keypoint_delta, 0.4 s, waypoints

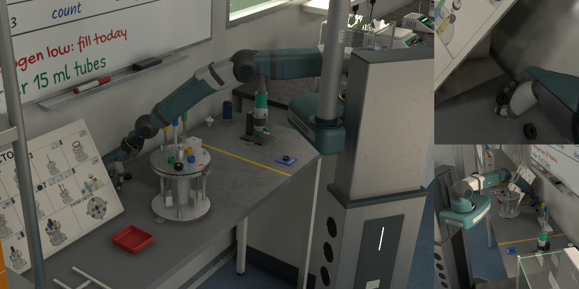R -320 939 1558, -4 99 -17, -97 0 24, 23, tips 15 21 124, 15 73 126, 7 44 74. Base. Camera 956, 1 45 89, 100 -2 0

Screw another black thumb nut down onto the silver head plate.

R500500500488500503512500497t500508500i500490500m500500500 B500500500
